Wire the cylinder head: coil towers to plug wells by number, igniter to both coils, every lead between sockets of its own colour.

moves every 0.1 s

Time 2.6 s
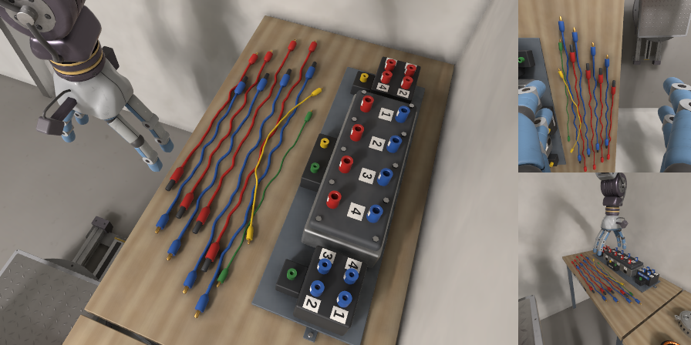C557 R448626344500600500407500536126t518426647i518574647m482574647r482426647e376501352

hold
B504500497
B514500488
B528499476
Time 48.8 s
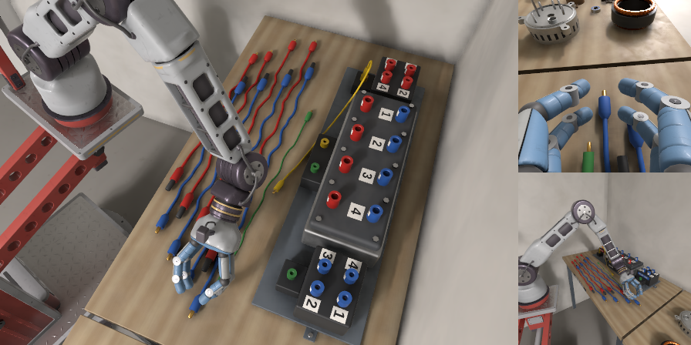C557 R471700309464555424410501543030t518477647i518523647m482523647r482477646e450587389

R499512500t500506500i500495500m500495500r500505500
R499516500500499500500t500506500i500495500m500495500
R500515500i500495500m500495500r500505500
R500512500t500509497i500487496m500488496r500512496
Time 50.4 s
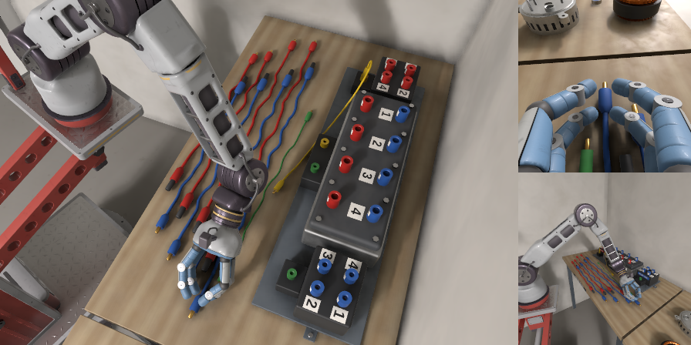C557 R471706309465555424409500543015t518484646i518516647m482515647r482484647e453591387

Rm500516503
hold
R497506500t500498500i500502500m500515502r500498500
R497502500t500496500i500504500m500517501r500496500
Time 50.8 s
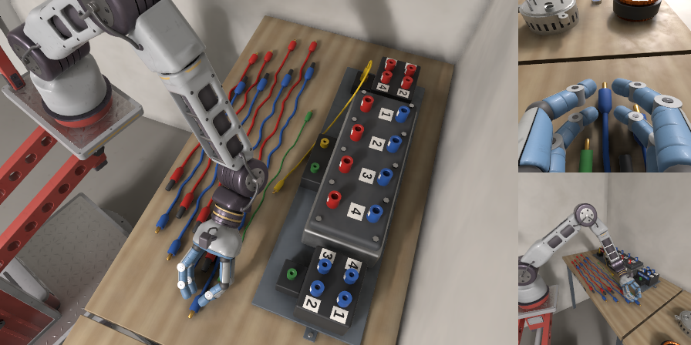C557 R471706309464555424409500542016t518484646i518516646m482519648r482484647e452591387

R497496501
R498491501
R499487500m500505500
R500490500m500491499
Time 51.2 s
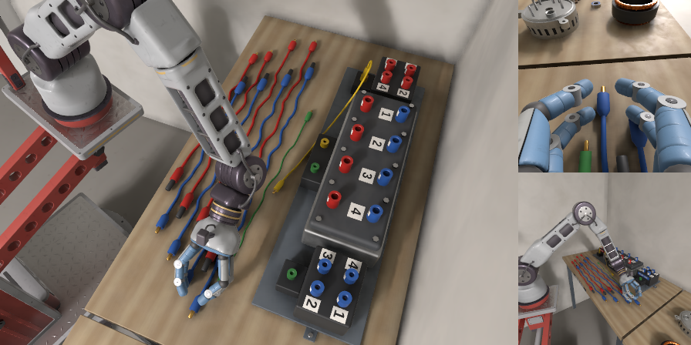C557 R470702309465555424409501542023t518480646i518520647m482534648r482480647e451588389

R500496500m500487498
Rm500488498
hold
hold
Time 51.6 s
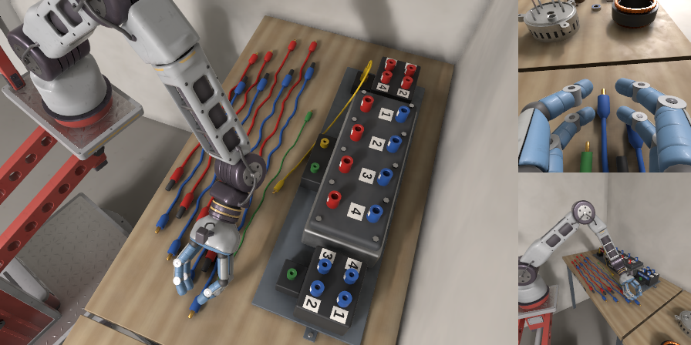C557 R470701309465555424409501543023t518480646i518520647m482521647r482480647e450588389

R500505499t500503500i500497500m500497500r500504500
R501510499500501500500t500504500i500496500m500495500
R501513499t500503499i500495499m500495499r500505499
R501513500t500515494i500478491m500479491r500521491
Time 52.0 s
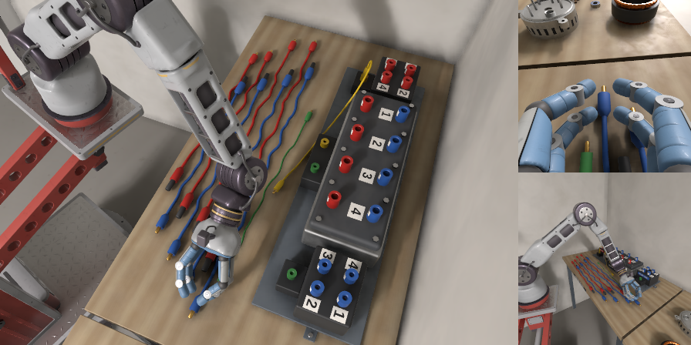C557 R471705309464555424410501543016t518483646i518516646m482517646r482484646e452590388

R500509500t500501500i500499500m500499500r500501500
R500507500t500506498i500491496m500492497r500510496
R499506500t500493503i500510504m500511505r500491504
Rm500513506r500492503
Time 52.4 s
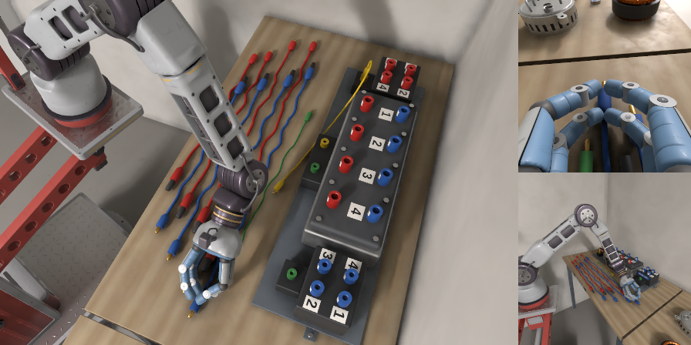C557 R471706309464555424410501543002t518489644i518508643m482506642r482491644e453591387

Rm500515506r500491503
Rm500516505r500497501
Rm500516504
Rm500516504
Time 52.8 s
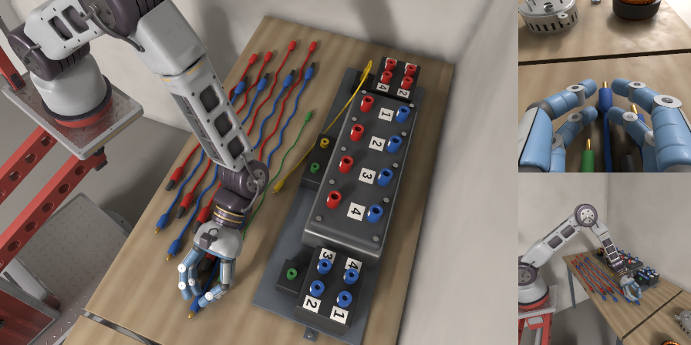C557 R471706309464555425410500543015t518484646i518515646m482511646r482483647e453591387

Rm500517504
Rm500517504
Rm500517503
Rm500518503
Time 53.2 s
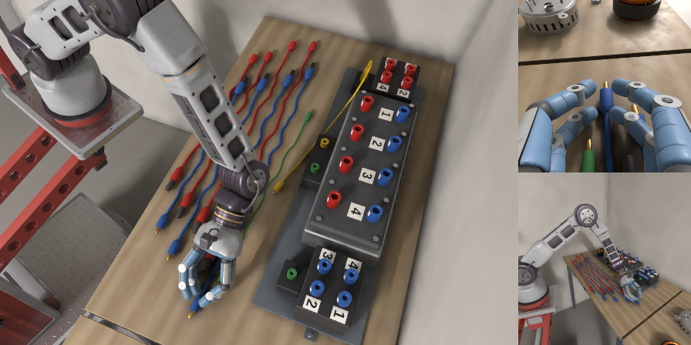C557 R471706309464555425410500543015t518484646i518516646m482513646r482483647e453591387

hold
Rm500516503
hold
hold
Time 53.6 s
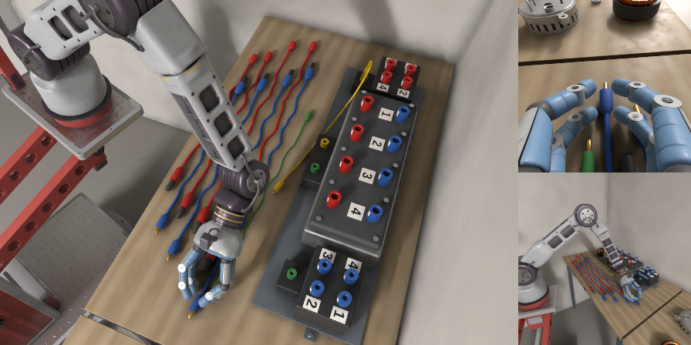C557 R471706309464555425410500543015t518484646i518516646m482518647r482483647e453591387

R497501501t500497500i500504500m500515501r500497499
R497495501t500496500m500516501
R497490501i500504500r500497500
R499487500m500502500
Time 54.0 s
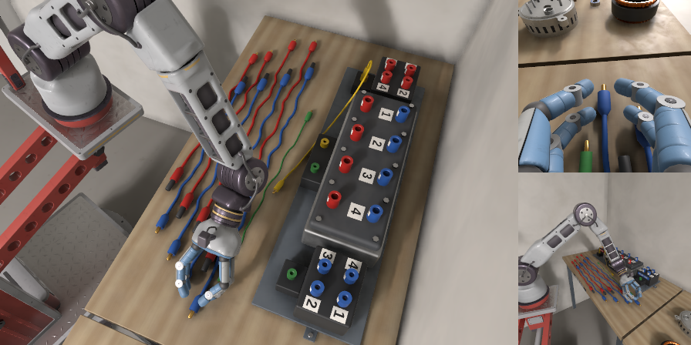C557 R471704309464555425410500543022t518480647i518519647m482532648r482481646e452590388

R500490500m500491499
Rm500488498
Rm500490498
hold
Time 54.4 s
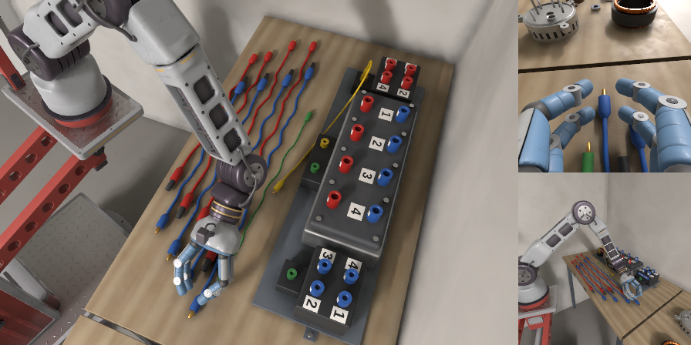C557 R471701309464555424410501543024t518480646i518520647m482522647r482480647e450588389

hold
R500505500t500503500i500497500m500497500r500504500
R500510500t500504500i500496500m500495500
R500514500t500504499i500493498m500494498r500507498
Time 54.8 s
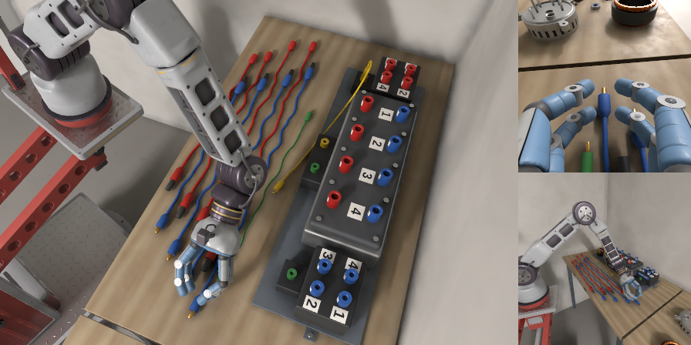C557 R470703309464555424410501543019t518482646i518518647m482519647r482483647e451589388

R500513500t500515494i500477491m500478491r500523490
R500510500t500501500i500499500m500499500r500501500
R500506500t500507498i500491497m500491497r500510496
Rt500493503i500510504m500508504r500490504
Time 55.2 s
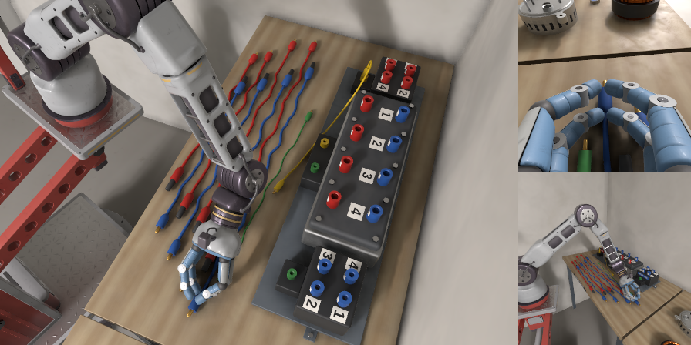C557 R471707309464554424410501543002t518489645i518508644m482510644r482491644e453592387

Ri500508503m500509504r500489504
Rm500510504r500488504
Rm500510504r500495501
Rm500510503r500501499
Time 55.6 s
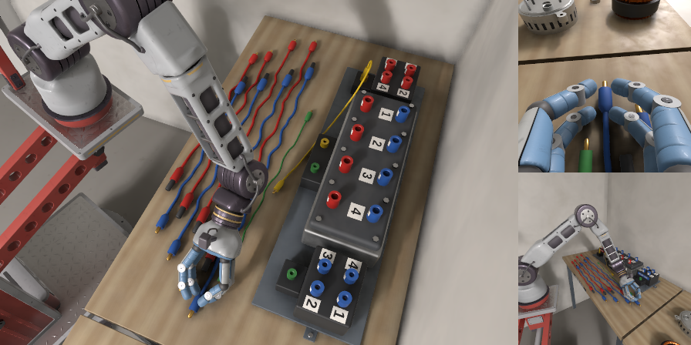C557 R471707309464555424410501543015t518484646i518515647m482513646r482481648e453592387

Rm500510503r500503499
Rm500506501
Rm500500499
Rm500499499
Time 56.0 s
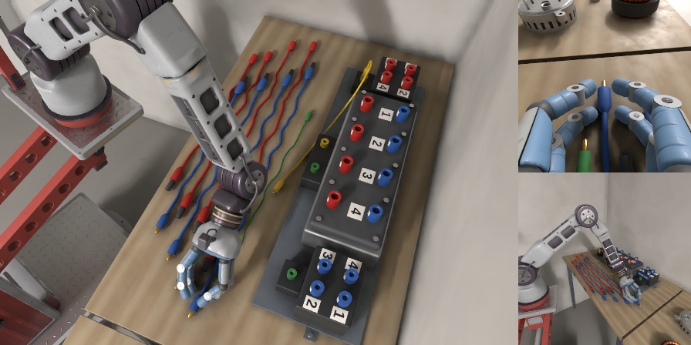C557 R470707309464555424410501543015t518484647i518516647m482519648r482483647e453592387

R500498500t500497500i500503500m500502499r500497500
R500492500t500496500i500504500m500504499
R500487500m500502499r500497500
R500485500
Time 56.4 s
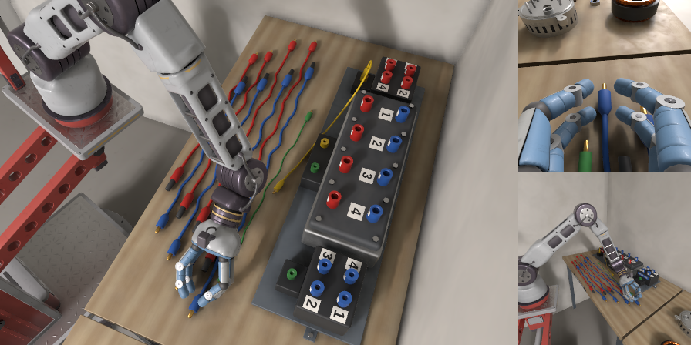C557 R470705309464555424410501543022t518481647i518519647m482521646r482481647e452590388

R500488500m500499500
R500493500
hold
hold
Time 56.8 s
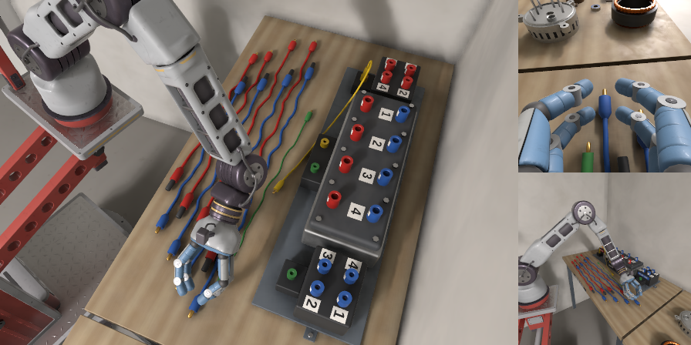C557 R470701309464555424410501543023t518480647i518520647m482520646r482480647e451588389

R500505500t500501500i500498500m500499500r500502500
R499509501t500504500i500496500m500496500r500504500
R499513501t500509497i500486495m500487496r500514495
R500513501t500501500i500499500m500499500r500501500
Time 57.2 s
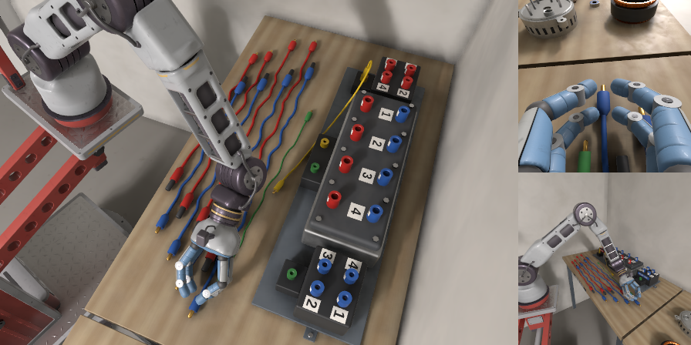C557 R470705309464555424410501543009t518486645i518512645m482513645r482488645e452590388

R501510500t500500501i500499500m500500501r500501500
R500505500i500505502r500495502
R500502499
hold
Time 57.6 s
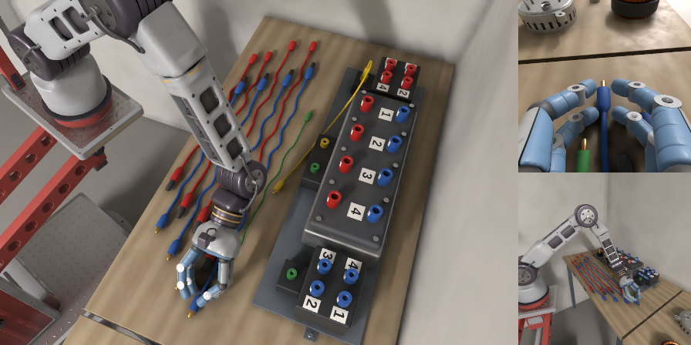C557 R470707309464554424410501543015t518484647i518515646m482516647r482485646e453592387

R500501500
hold
hold
hold
Rt500491500i500509500m500501500r500520491
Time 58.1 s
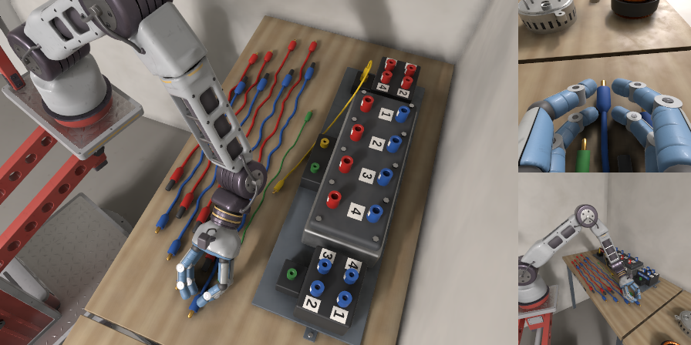C557 R470707309464555424410501543015t518484647i518516646m482515647r482484646e453592387

hold
Rm500499500r500519490
R500500500m500480491r500518488
Rr500518488
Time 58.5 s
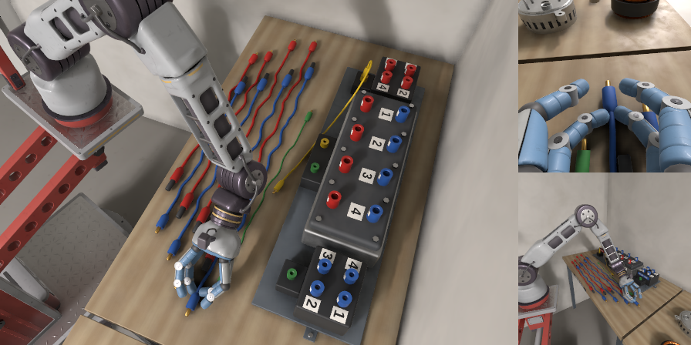C557 R470707309464555424410501543032t518476647i518524646m482518647r482498641e453592387

hold
hold
hold
hold
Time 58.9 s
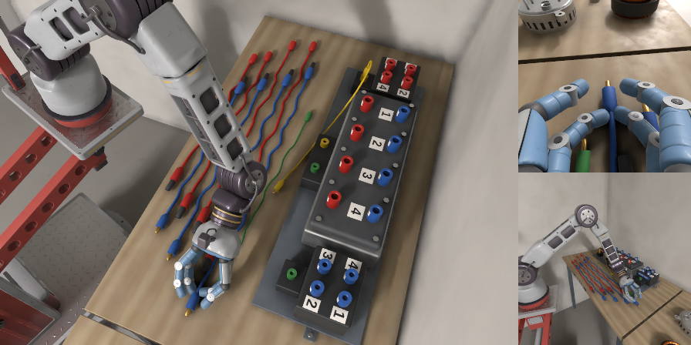C557 R470707309464554424410501543033t518475647i518525646m482518647r482498641e453592387

Rt500502500i500498501m500506500r500475507
Ri500498500m500508500r500471507
Rm500509500r500468507
Rr500490501
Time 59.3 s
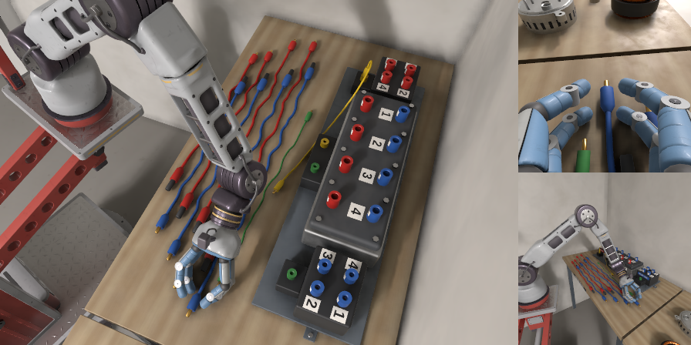C557 R470707309464555424410501543029t518477647i518523647m482523647r482473648e453592387

R500499500m500501500r500503499
R500498500m500498500r500508499
R500494500m500498500
R500491500
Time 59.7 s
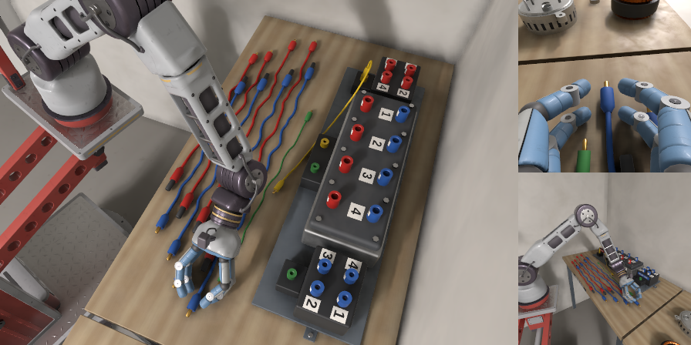C557 R470706309464555424410501543029t518477647i518523646m482524646r482476647e453591387

R499484500
R499478500
R499480500
R500494500
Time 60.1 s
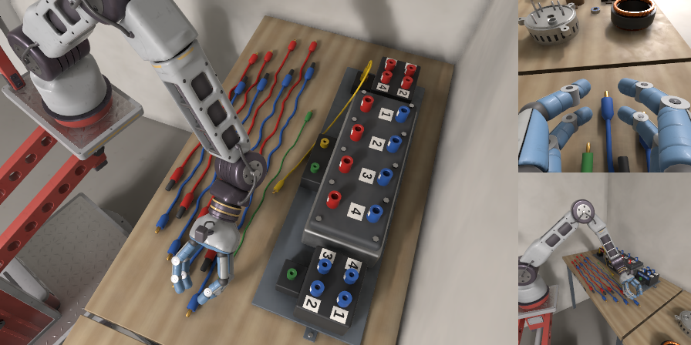C557 R470699309464555424410501543029t518477647i518523646m482523646r482477647e449586390

R500504500500501500500
hold
hold
hold
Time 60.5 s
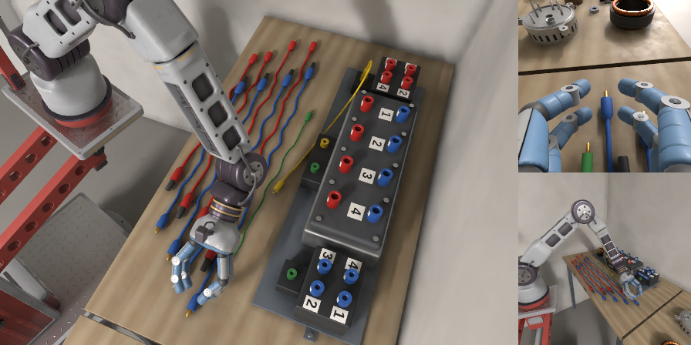C557 R470700309464555424410501544029t518477647i518523646m482523646r482477647e450587389

R498506501500499500500t500503500i500499500m500499500r500502500
R497512502t500506500i500495500m500495500r500505500
R497516502500499500500t500506500r500505500
R499516500500499500500i500495500m500495500r500505500
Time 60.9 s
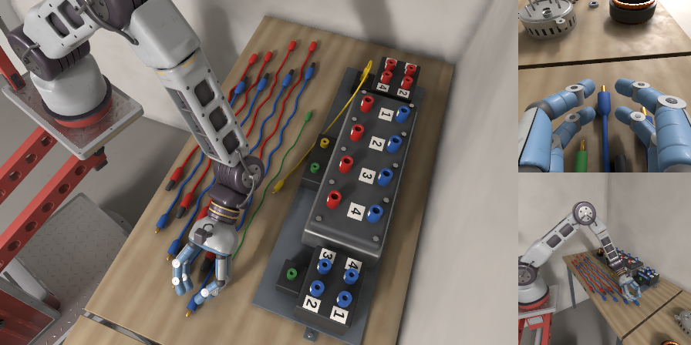C557 R469705310465555424410501543019t518483647i518519646m482519646r482481647e451589388

R500512500t500504499i500496499m500496499r500505499
R500507500t500511496i500485495m500485495r500515495
Rt500499500i500499500m500499500r500501500
Rt500496501
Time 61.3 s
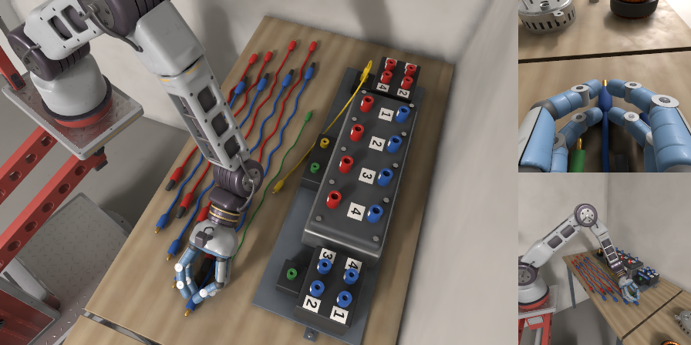C557 R469707310465555424409501542007t518488645i518512645m482512645r482488645e452591387

Rt500494502r500494502
Rr500497501
hold
R500501500t500491500i500509500m500480491r500520491
hold
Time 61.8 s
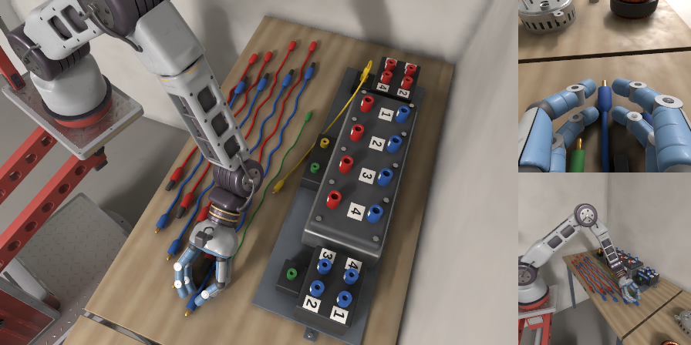C557 R469707310465555424409501542019t518482647i518517646m482512645r482488645e452591387

Rm500481490r500519490
Rt500498500m500481490r500519490
hold
hold
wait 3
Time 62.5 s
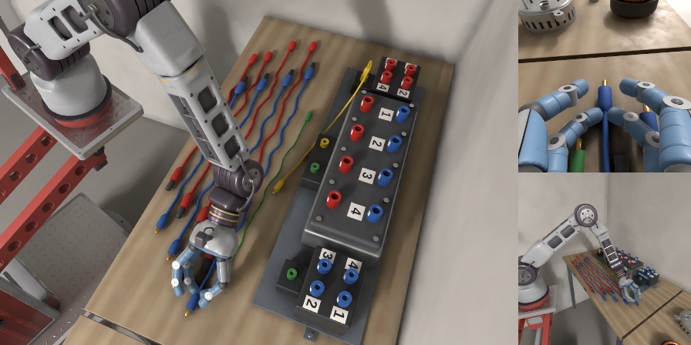C557 R469707310465555424409501542033t518475647i518524646m482510644r482490644e453591387

hold
R500496500
R500492500500500499500
R498484499502500494500
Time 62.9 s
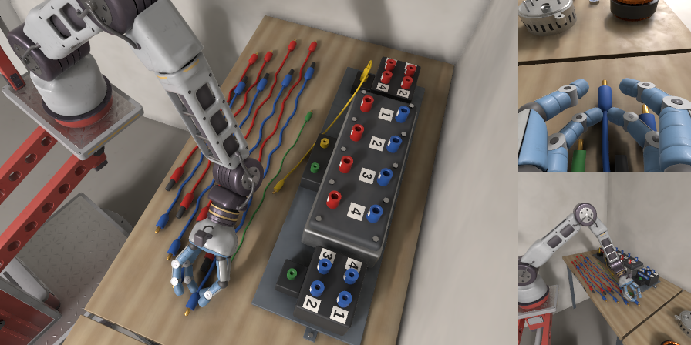C557 R469706310466555424409502542033t518475647i518524646m482510644r482490644e452590388

R497477499505501489500
R498473499507502484500
R501474499507503482500
R507477497508503482500
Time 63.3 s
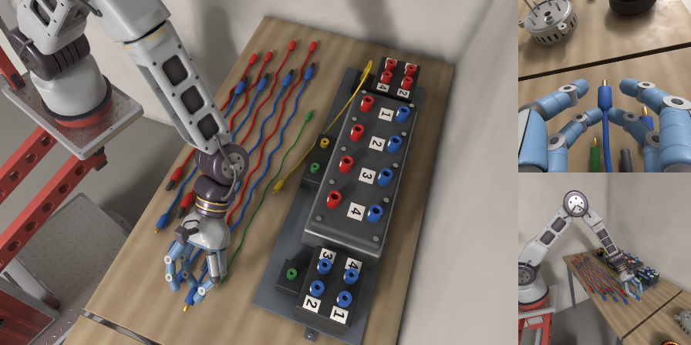C557 R469696310477567430413518546033t518475647i518524646m482510644r482490644e441579391

R514480497508504482500
R518484497508505482500
R519485498508506482500
R520487497508506482500
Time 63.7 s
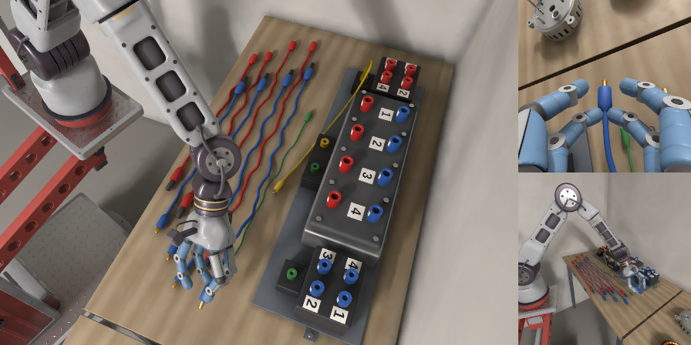C557 R477689308491578438424534555033t518475647i518524646m482510644r482490644e434573393

R521487497508506483500
R522489498508507483500
R522489498509508483500
R521489499509508484500
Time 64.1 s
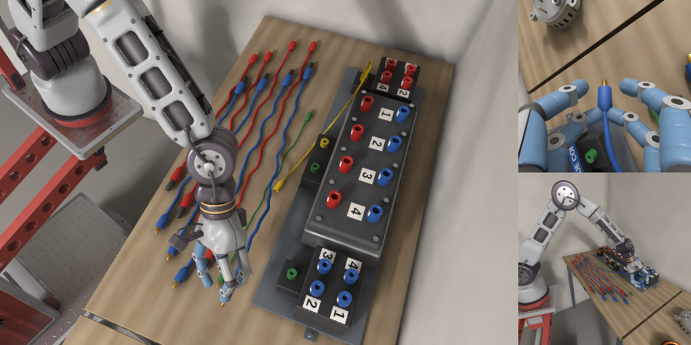C557 R486685307504585447439544566033t518475647i518524646m482510644r482490644e431572393

R522489499509509484500
R523489499509510484500
R523490499509510485500
R522490499509510486500
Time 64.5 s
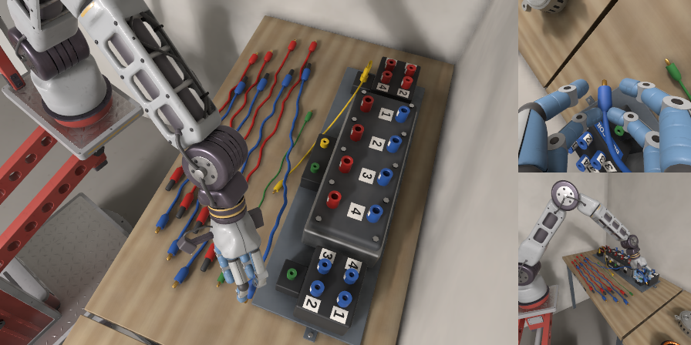C557 R496681307516588455459547578033t518475647i518524646m482510644r482490644e430572392

R523491499510511486500
R524491499510512486500
R524492500510512487500
R524491500510512487500
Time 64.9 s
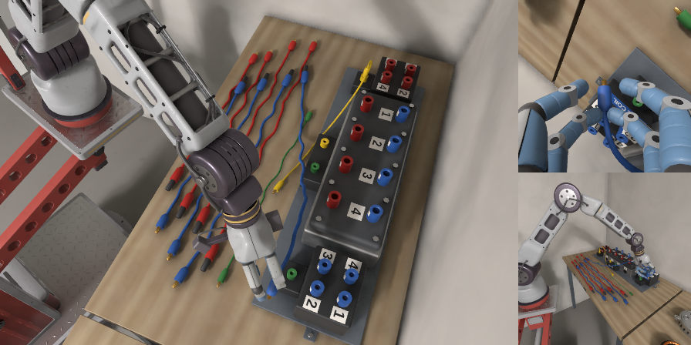C557 R505677306526589463482542589033t518475647i518524646m482510644r482490644e431574390

R525491499511512488500
R525492499511513489500
R526493499511513489500
R526493499511513490500
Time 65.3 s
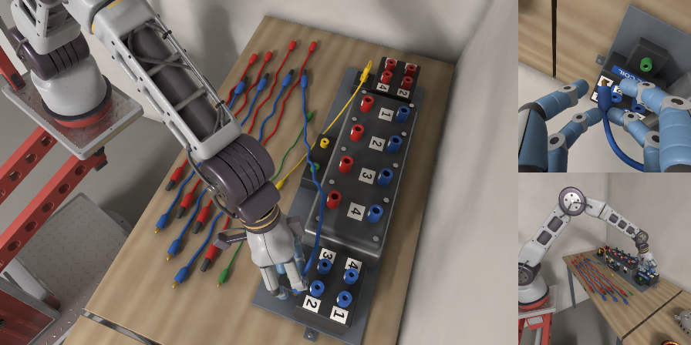C557 R516674306535589471505530595033t518475647i518525646m482510644r482490644e434577387

R526494498511513490500
R527495497512514491500
R527496497512514492500
R527498496512514493500
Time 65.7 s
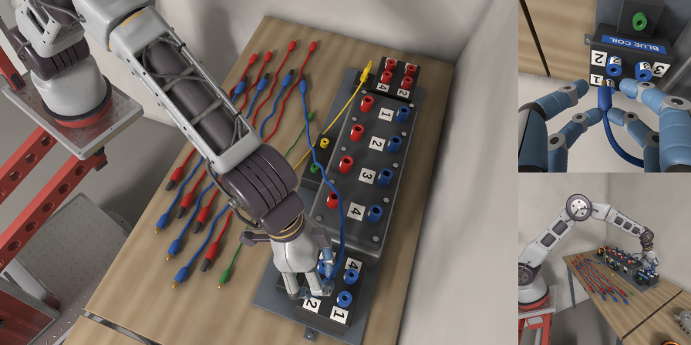C557 R527672304540589477526513596033t518475647i518525646m482510644r482490644e439583383

R524499496511513493500
R519501496509510495500
R512501498506506497500
R506501499503503498500
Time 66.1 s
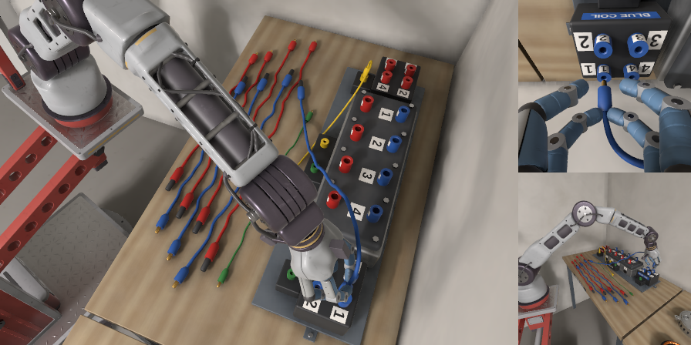C557 R534672303543588482539500592033t518475647i518524646m482510644r482490644e443588379

hold
hold
hold
hold
R501502499500500499500
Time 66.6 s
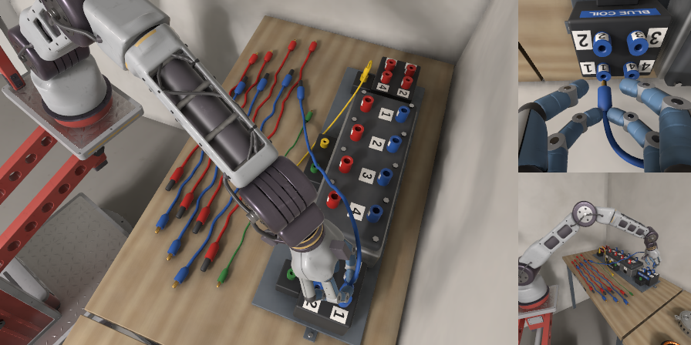C557 R534672303544588482539500592033t518475647i518524646m482510644r482490644e443589379

R503504498
R503507498500500499500
R502508499500500499500
R501508500
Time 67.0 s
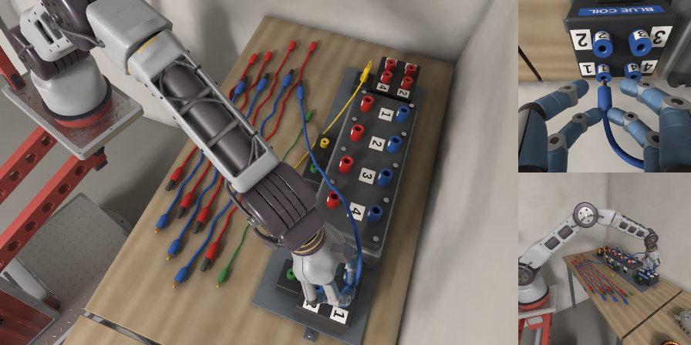C557 R535675302545587481539500592033t518475647i518525646m482510644r482490644e444590378

R500508500
R500510500
R500513500
R500513500
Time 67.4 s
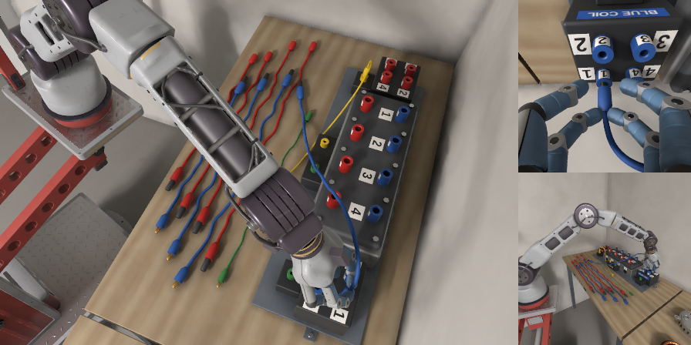C557 R535678302546587481539500592033t518475647i518524646m482510644r482490644e444591378

R500514500
R499514500
R500516500
hold
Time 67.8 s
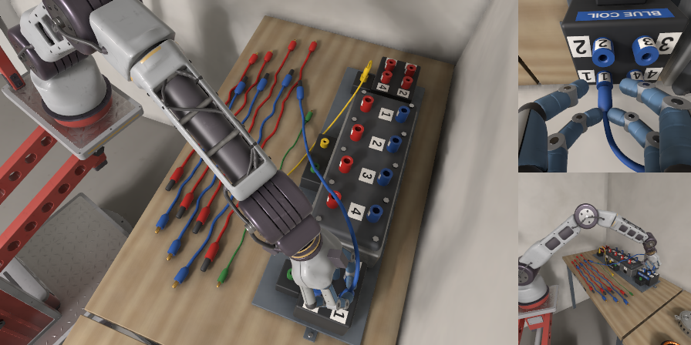C557 R535679302547586480539500592033t518475647i518524646m482511643r482490644e444591378

hold
R500507501
R500502501
R500499501
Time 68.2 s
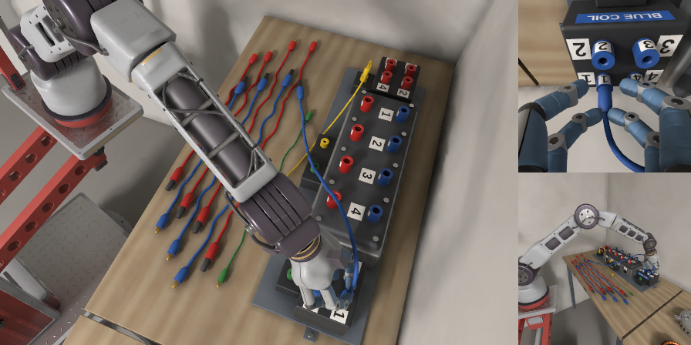C557 R535680302546587481539500592033t518475647i518524646m482511643r482490644e444591378

R500497500
hold
hold
hold
Rt500504500i500497501m500506503r500495503
